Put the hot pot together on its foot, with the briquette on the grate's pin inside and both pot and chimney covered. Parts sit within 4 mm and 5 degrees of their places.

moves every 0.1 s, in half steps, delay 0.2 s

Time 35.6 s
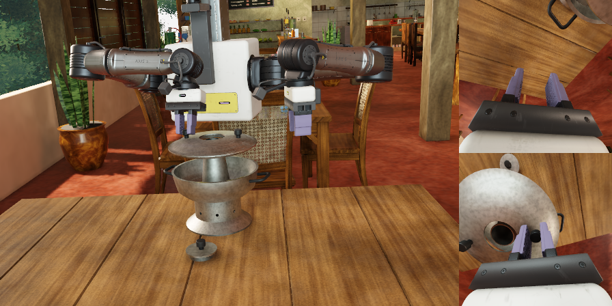C515 R467565550493595470403500523019e395518596 L539562528500600500488500599042e598531583

R500550500
R500550500e500522496
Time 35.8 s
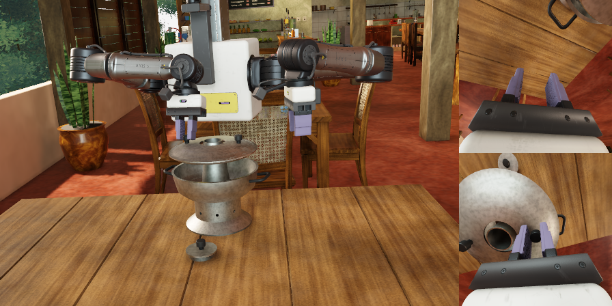C515 R467569550493595470403500523019e395520596 L539562528500600500488500599042e598531583

R500538500
R500522500
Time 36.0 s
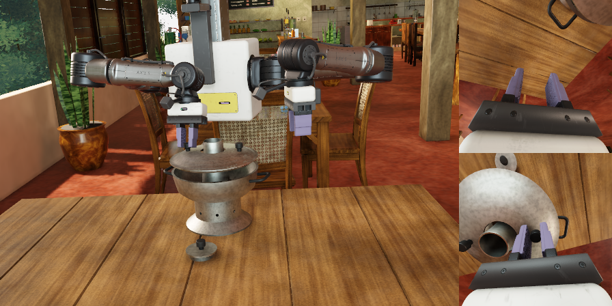C515 R467574550493595470403500523019e395523595 L539562528500600500488500599042e598531583

R500510500
hold
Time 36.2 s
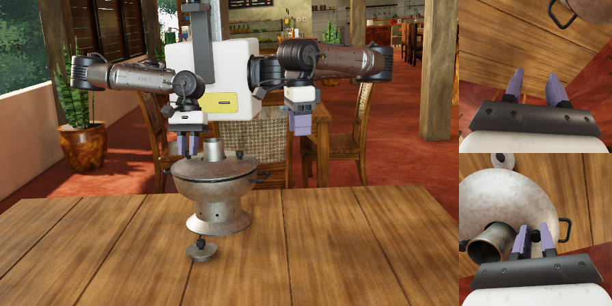C515 R467579550493595470403500523019e396525595 L539562528500600500488500599042e598530583

hold
R500502500500500500515
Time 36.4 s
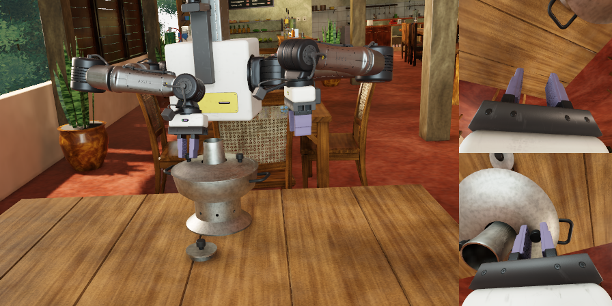C515 R467580550493595470403500523019e396526594 L539562528500600500488500599042e598530583

hold
hold
hold
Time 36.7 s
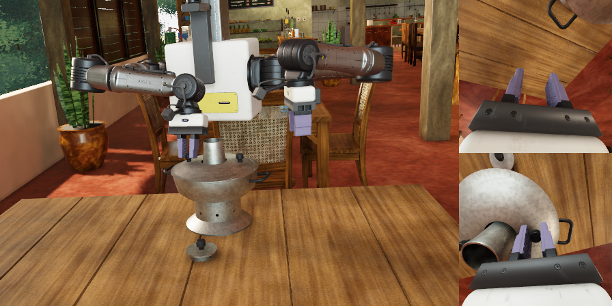C515 R467580550493595470403500523019e396526594 L539562528500600500488500599042e598530583

hold
hold
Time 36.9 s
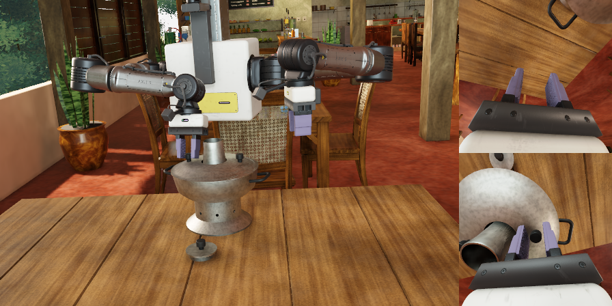C515 R467581550493595470403500523032e396526594 L539562528500600500488500599042e598531583

R500490500 L493506495
R500470500 L480514488500502500500
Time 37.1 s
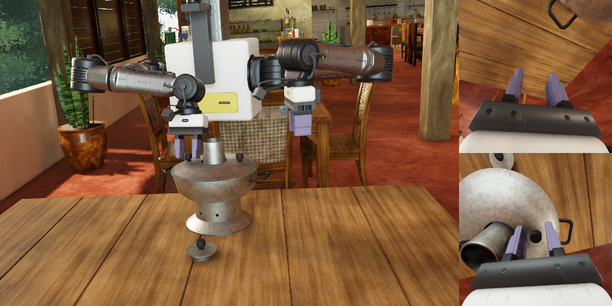C515 R467581550493595470403500523034e396526594 L539562528500600500488500599042e598531583

R489446497 L464528476500510500500
R468428492 L450542466500520500500
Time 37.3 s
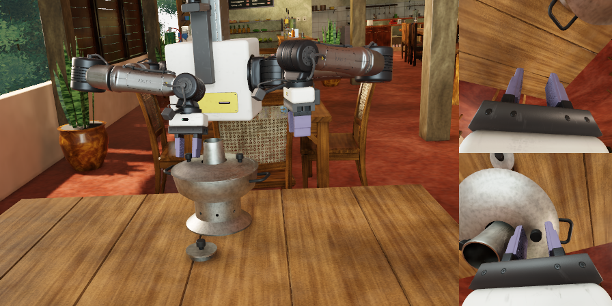C515 R468579550493595470403500523034e395526594 L538563527500600500488500599042e598531582

R443426488500500500540 L440550460500528500500
R420436482500500500540e444468531 L436552458500532500500e441510459
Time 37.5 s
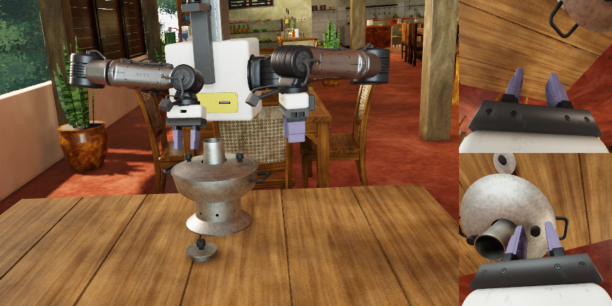C515 R466572550493595470403500523034e395523595 L534567524500600500494500600042e595531580

R405452476500500500540e437476534 L439550458500534500500
R398464471500500500540 L440548460500536500500
